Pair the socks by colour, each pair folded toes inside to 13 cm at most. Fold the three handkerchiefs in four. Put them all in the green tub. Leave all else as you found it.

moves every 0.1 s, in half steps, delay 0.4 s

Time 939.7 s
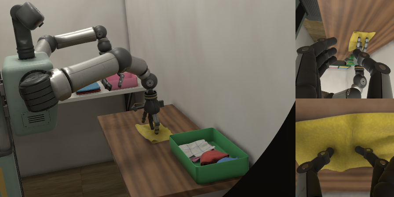C516 R490667701500600500470500595042t500469645i523603629m500529646r477602630e464570635 L444625759517582445596500530033t500527645i523476647m500475647r477476647e361565776

Rt500505500m500495500
Rt500505500m500495500
Rt500505500m500495500
Rt500505500m500496500
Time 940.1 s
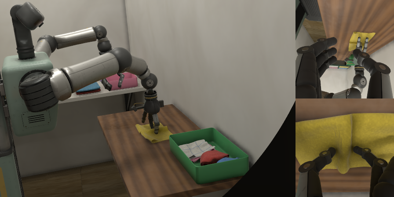C516 R490667701500600500470500595033t500473645i523603629m500524646r477602630e464570634 L444625759517582445596500530033t500527645i523476647m500475647r477476647e361565776

Rt500505500m500496500
Rt500505500m500496500
Rt500505500m500496500
Rt500505500m500496500
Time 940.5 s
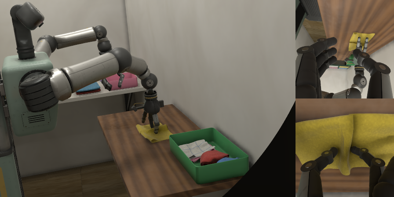C516 R490667701500600500470500595024t500477645i523603629m500519646r477602630e464570635 L444625759517582445596500530033t500527645i523476647m500475647r477476647e361565776

Rt500504500m500496500
Rt500504500m500496500
Rt500504500m500496500
R495508497m500496501
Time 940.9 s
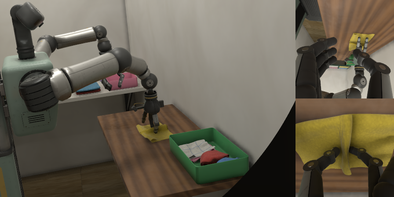C516 R490668701500600500470500595013t500483645i523603629m500514646r477602630e464570635 L444625759517582445596500530033t500527645i523476647m500475647r477476647e361565776

Rt500504501
Rm500496501
R497506497t500504500m500496500
Rt500499500m500495500
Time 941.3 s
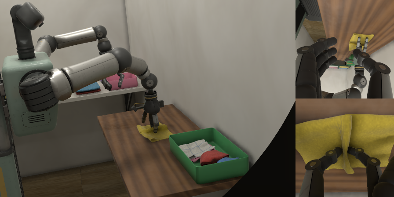C516 R490668701500600500470500595006t500487644i523603629m500510646r477602630e464570634 L444625759517582445596500530033t500527645i523476647m500475647r477476647e361565776

Rm500494500
Rt500501500m500499500
Rt500505498i500499501m500495497r500500499
Rt500509497i500494505m500490495r500497502
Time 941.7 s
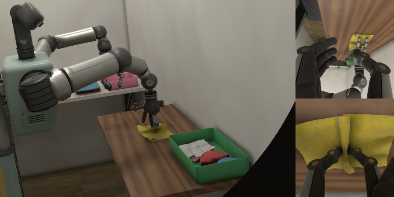C516 R490667701500600500470500595002t500488645i523603629m500507647r477602630e464570634 L444625759517582445596500530033t500527645i523476647m500475647r477476647e361565776

Rt500510496m500488494r500494505
Ri500494505r500494505
Ri500494505r500495503
Ri500493505r500496502
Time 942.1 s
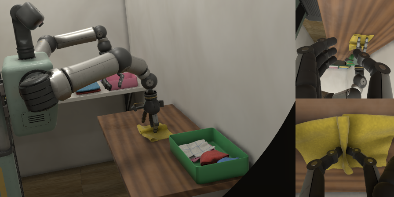C516 R490667701500600500470500595000t500488645i523599632m500506646r477597634e464570634 L444625759517582445596500530033t500527645i523476647m500475647r477476647e361565776

Ri500493505r500497502
Ri500493504r500493504
Ri500493504
Ri500494503
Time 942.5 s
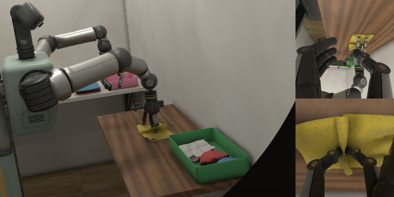C516 R490667701500600500470500595000t500488645i523593637m500506646r477590639e464570634 L444625759517582445596500530033t500527645i523476647m500475647r477476647e361565776

Ri500494503r500496502
R497508497i500495503r500496502
Ri500495502r500496502
hold
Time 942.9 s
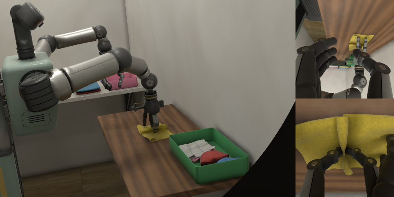C516 R490667701500600500470500595000t500488645i523585642m500506646r477584642e464570634 L444625759517582445596500530033t500527645i523476647m500475647r477476647e361565776

Rr500498501
hold
hold
R497502497r500499500
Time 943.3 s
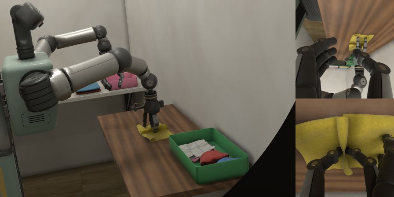C516 R490667701500600500470500595000t500488645i523578645m500506646r477579645e464570635 L444625759517582445596500530033t500527645i523476647m500475647r477476647e361565776

R497496497
R497488497r500499500
R497476497
R497470497
R497468497
R497468495
R499468496
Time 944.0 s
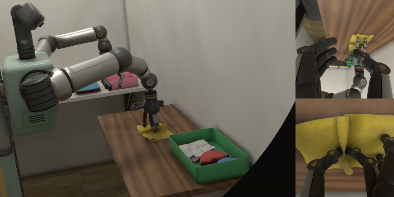C516 R490666701500600500470500595000t500488645i523578645m500506646r477578645e464568634 L444625759517582445596500530033t500527645i523476647m500475647r477476647e361565776

R499470498
R497474497
R497478497
R499486498
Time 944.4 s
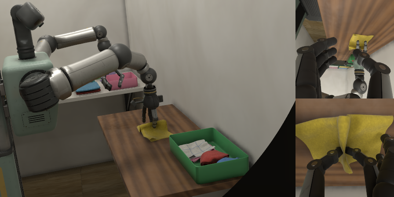C516 R490659701500600500470500595000t500488645i523578645m500506646r477577645e464564633 L444625759517582445596500530033t500527645i523476647m500475647r477476647e361565776

R499492498
hold
hold
hold
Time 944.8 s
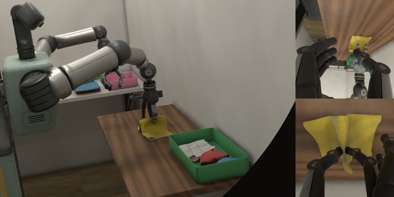C516 R489654701500600500470500595000t500488645i523578645m500506646r477577645e464562633 L444625759517582445596500530033t500527645i523476647m500475647r477476647e361565776

hold
R499494496
R499490496
R499484496
R499480496
R499476496
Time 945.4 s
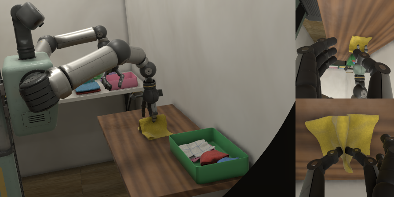C516 R490654701500600500470500595000t500488645i523578645m500506646r477577645e464561633 L444625759517582445596500530033t500527645i523476647m500475647r477476647e361565776

R499474496
R499470496
R501468496
R500466494
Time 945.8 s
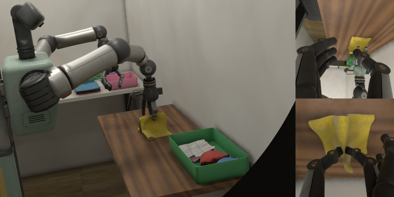C516 R490651701500600500470500595000t500488645i523578645m500506646r477577645e463559632 L444625759517582445596500530033t500527645i523476647m500475647r477476647e361565776

R500466494
R502466494
R499466496
R499468496
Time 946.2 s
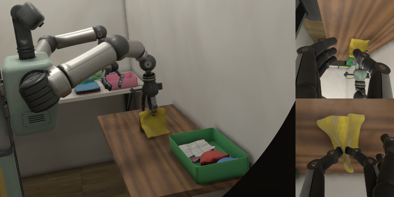C516 R490644701500600500470500595000t500488645i523578645m500506646r477577645e462556632 L444625759517582445596500530033t500527645i523476647m500475647r477476647e361565776

R499468496
R499470496e485478502
R499470496
R500474494
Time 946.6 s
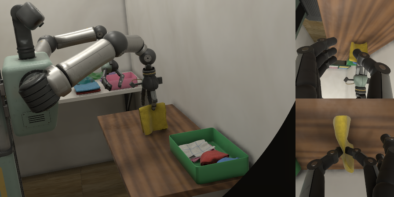C516 R490637700500600500470500595000t500488645i523578645m500506646r477577645e461552632 L444625759517582445596500530033t500527645i523476647m500475647r477476647e361565776

R499480496
R499484496
R499488496e491492502
R499492496
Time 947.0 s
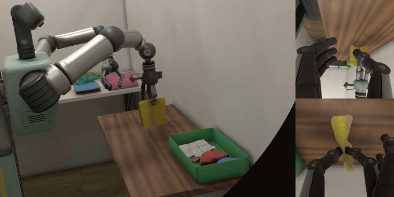C516 R491631700500600500470500595000t500488645i523578645m500506646r477577645e459547631 L444625759517582445596500530033t500527645i523476647m500475647r477476647e361565776

hold
hold
hold
hold
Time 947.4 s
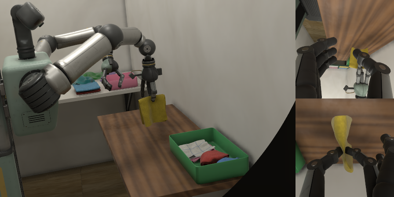C516 R491628700500600500470500595000t500488645i523578645m500506646r477577645e458545631 L444625759517582445596500530033t500527645i523476647m500475647r477476647e361565776

hold
hold
hold
hold
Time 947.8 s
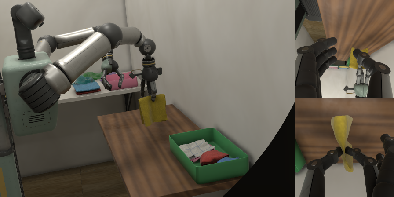C516 R491628700500600500470500595000t500488645i523578645m500506646r477577645e458545631 L444625759517582445596500530033t500527645i523476647m500475647r477476647e361565776

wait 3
R503492490502490501500
R506486483502482501500
R509482480500478500500
R511480480500476500500
R509480480500474500500
R510482478500474500500
R512482476501472498500
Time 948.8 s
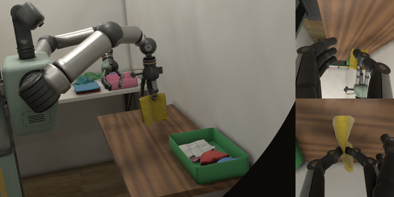C516 R493626697500600500460500592000t500488645i523578645m500506646r477577645e458543629 L444625759517582445596500530033t500527645i523476647m500475647r477476647e361565776

R513482474500472500500
R516482471500472500500
R516484471500470500500
R516486469500470500500
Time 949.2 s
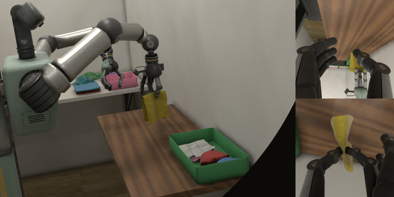C516 R495623693500600500442500582000t500488645i523578645m500506646r477577645e459539626 L444625759517582445596500530033t500527645i523476647m500475647r477476647e361565776

R514488469500468500500
R517492465498468499500
R520492464498468499500
R520492462496466499500
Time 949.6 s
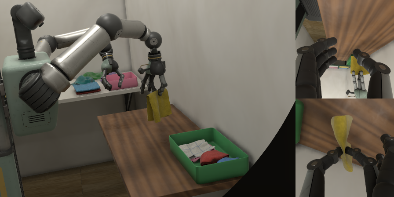C516 R499619688499600500426500567000t500488645i523578645m500506646r477577645e459535621 L444625759517582445596500530033t500527645i523476647m500475647r477476647e361565776

R521494460496464499500
R521494458496464501500e505498489
R522492456498466501500e509502488
R522494454498464501500e512504485
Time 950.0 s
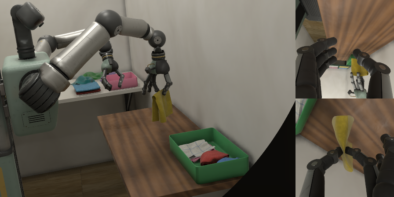C516 R503618681500600498412500547000t500488645i523578645m500506646r477577645e459532617 L444625759517582445596500530033t500527645i523476647m500475647r477476647e361565776

R525496451496464501500e512506487
R525496451496464501500e514508485
R523496450496462499500e512504485
R524494448496462499500e506498483
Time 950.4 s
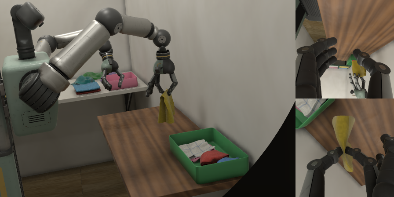C516 R508617672499600496402500521000t500488645i523578645m500506646r477577645e461531613 L444625759517582445596500530033t500527645i523476647m500475647r477476647e361565776

R524494446496462501500e506500483
R524496446496462501500e506498483
R524498446496462501500e507498481
R524498448496462499500e509500480
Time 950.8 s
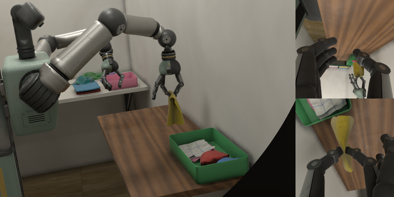C516 R515616660501600493401500489000t500488645i523578645m500506646r477577645e463530608 L444625759517582445596500530033t500527645i523476647m500475647r477476647e361565776

R522498448496462501500e507500481
R522498448493464502500e507504489
R522498446491464504500e505506497
R522500446491464504500
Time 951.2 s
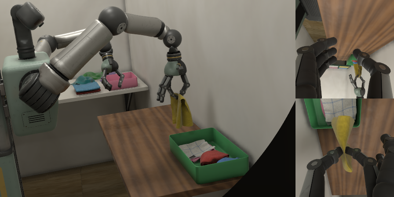C516 R520616650502600491406499465000t500488645i523578645m500506646r477577645e465529602 L444625759517582445596500530033t500527645i523476647m500475647r477476647e361565776

R523500444491464504500
R523502442491464504500e507508498
R521502442490464506500e509510498
R521504443490466506500e507510498
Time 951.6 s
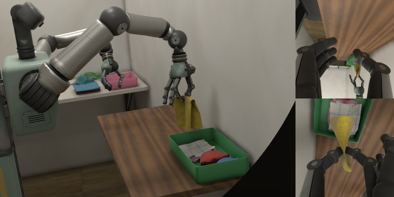C516 R525616639502599486419493441000t500488645i523578645m500506646r477577645e466529599 L444625759517582445596500530033t500527645i523476647m500475647r477476647e361565776

R521502443489466503500e509510496
R520504447489466503500e513514491
R517504449490466506500e513514491
R516506455490468506500e511516490
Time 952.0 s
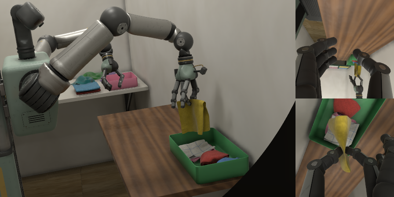C516 R530617627503598480438486423000t500488645i523578645m500506646r477577645e467530597 L444625759517582445596500530033t500527645i523476647m500475647r477476647e361565776

R515506458491468504500e510512492
R511506464491468504500e508510492
R508506469491470504500e507510496
R507506475492472506500e506512500
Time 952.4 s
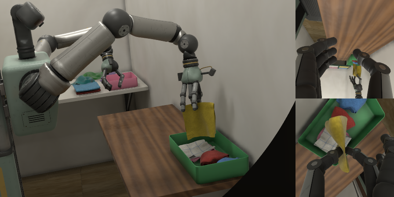C516 R534618617505596474460478411000t500488645i523578645m500506646r477577645e469532593 L444625759517582445596500530033t500527645i523476647m500475647r477476647e361565776

R506508479492472506500e507512504
R507510481492474506500e507512504
R505510483492476506500e509514506
R505510483492476506500e509514506
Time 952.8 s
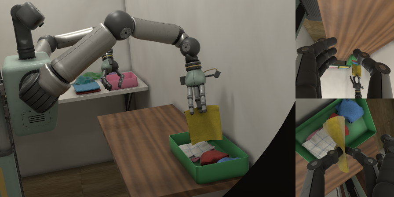C516 R537619610508595469485471406000t500488645i523578645m500506646r477577645e471533591 L444625759517582445596500530033t500527645i523476647m500475647r477476647e361565776

R502512484494476507500e509514504
R501514488494478507500e507514506
R501514490494478507500e506512510
R500514492494480507500e506512510
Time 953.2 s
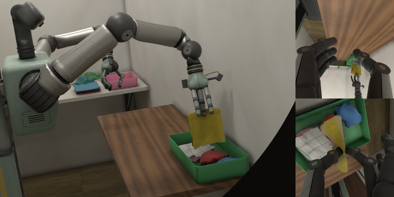C516 R538622607509593466502465406000t500488645i523578645m500506646r477577645e472535591 L444625759517582445596500530033t500527645i523476647m500475647r477476647e361565776

R500512494495482505500e506512508
R499506496497488503500
hold
hold
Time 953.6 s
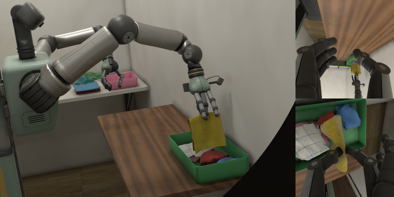C516 R539625605510592463519462410000t500488645i523578645m500506646r477577645e473536591 L444625759517582445596500530033t500527645i523476647m500475647r477476647e361565776

hold
hold
hold
hold
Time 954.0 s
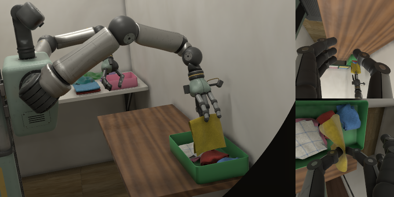C516 R539626605510592462525461411000t500488645i523578645m500506646r477577645e473537591 L444625759517582445596500530033t500527645i523476647m500475647r477476647e361565776

hold
hold
hold
R499504489
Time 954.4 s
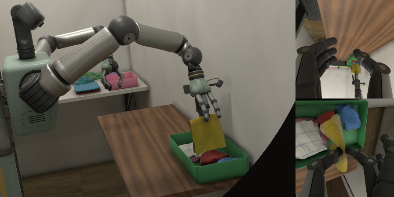C516 R539626605510592462524461411000t500488645i523578645m500506646r477577645e473537591 L444625759517582445596500530033t500527645i523476647m500475647r477476647e361565776

R501508482
R503510480
R503510482
R502510484
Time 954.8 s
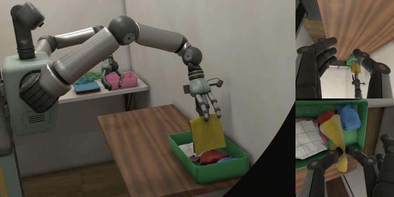C516 R539626604510592462524461411000t500488645i523578645m500506646r477577645e473537590 L444625759517582445596500530033t500527645i523476647m500475647r477476647e361565776

R500510485
R499510487
R499510489
R497510495
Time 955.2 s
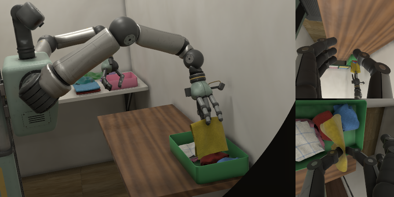C516 R540628601510592462524461411000t500488645i523578645m500506646r477577645e474538588 L444625759517582445596500530033t500527645i523476647m500475647r477476647e361565776

R496510501
R494506507
R493504513
R489502520
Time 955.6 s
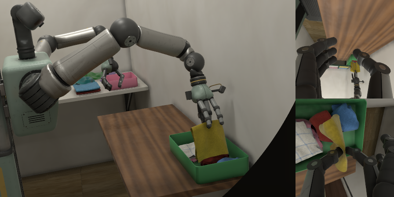C516 R540631599510592462524461411000t500488645i523578645m500506646r477577645e475539587 L444625759517582445596500530033t500527645i523476647m500475647r477476647e361565776

R487502526
R487502528
R487504528
R487506528
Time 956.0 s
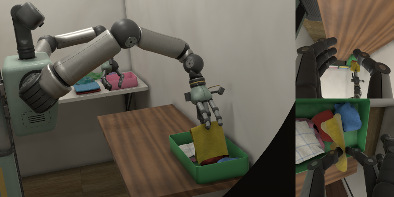C516 R539632603510592462524461411000t500488645i523578645m500506646r477577645e475539588 L444625759517582445596500530033t500527645i523476647m500475647r477476647e361565776

R489508528
R489508526
R490508524
R490508522
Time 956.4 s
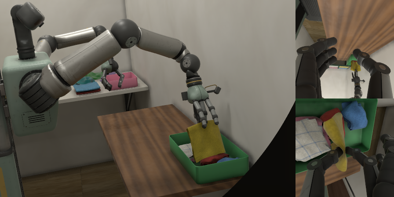C516 R536633609510592462524461411000t500488645i523578645m500506646r477577645e475540592 L444625759517582445596500530033t500527645i523476647m500475647r477476647e361565776

R489508520
R490508516
R492508516
R492508514
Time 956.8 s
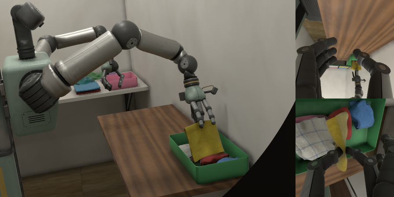C516 R534635616510592462524461411000t500488645i523578645m500506646r477577645e475542596 L444625759517582445596500530033t500527645i523476647m500475647r477476647e361565776

R493508511
hold
R498500499
hold
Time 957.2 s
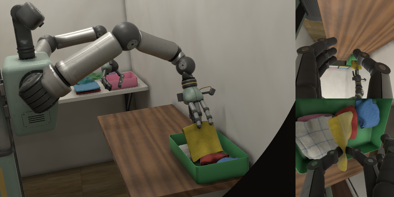C516 R533637619510592462524461411000t500488645i523578645m500506646r477577645e475543599 L444625759517582445596500530033t500527645i523476647m500475647r477476647e361565776

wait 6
R496500501
R494500507
R493504511
R491506512502500501500
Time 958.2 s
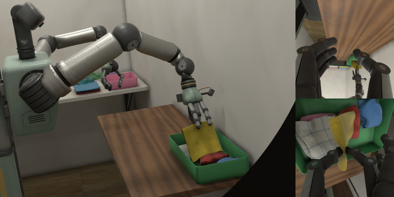C516 R533638620510592462524461411000t500488645i523578645m500506646r477577645e475544600 L444625759517582445596500530033t500527645i523476647m500475647r477476647e361565776

R490508514
R490508514502500501500
R492510514504500501500
R493510513506500502500
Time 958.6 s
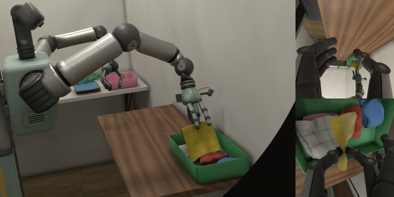C516 R532639623510592463524461411000t500488645i523578645m500506646r477577645e475544601 L444625759517582445596500530033t500527645i523476647m500475647r477476647e361565776

R493510511506500502500
R494510509506500502500
R494510507
R495508505504500501500
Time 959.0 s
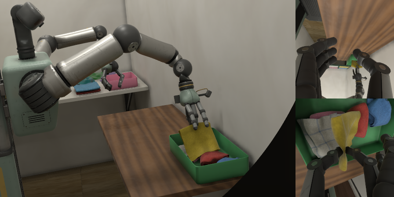C516 R530641626509593465525464410000t500488645i523578645m500506646r477577645e475546602 L444625759517582445596500530033t500527645i523476647m500475647r477476647e361565776

hold
R499502498
hold
hold
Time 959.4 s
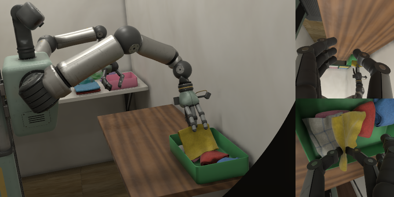C516 R529643629508594468525467409000t500488645i523578645m500506646r477577645e476547601 L444625759517582445596500530033t500527645i523476647m500475647r477476647e361565776

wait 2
R496502501502500501500
R495506505506500502500
R497512505508500502500
R497514505510502503500
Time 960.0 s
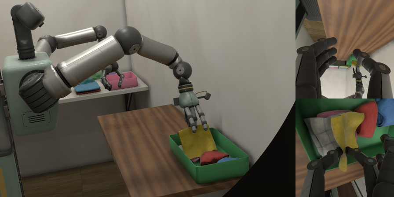C516 R529644629508594468525467409000t500488645i523578645m500506646r477577645e476547601 L444625759517582445596500530033t500527645i523476647m500475647r477476647e361565776

R494518507512500503500
R496520507512500501500
R497524505512500503500
R495526505514500504500
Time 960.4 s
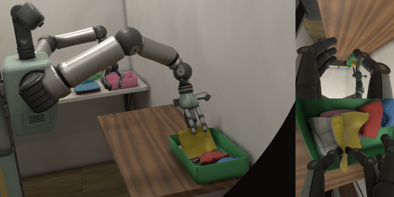C516 R529647631506596474525473407000t500488645i523578645m500506646r477577645e477548599 L444625759517582445596500530033t500527645i523476647m500475647r477476647e361565776

R496524501514500504500
R498520499512500503500e513524474
R498520499510500503500e514528479
R499518498508500502500e511526482
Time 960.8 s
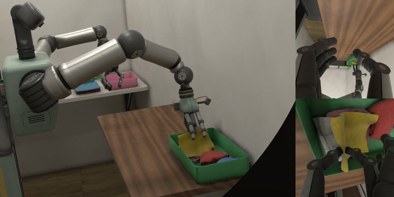C516 R528652633505598482526481405000t500488645i523578645m500506646r477577645e479551594 L444625759517582445596500530033t500527645i523476647m500475647r477476647e361565776

hold
hold
hold
hold
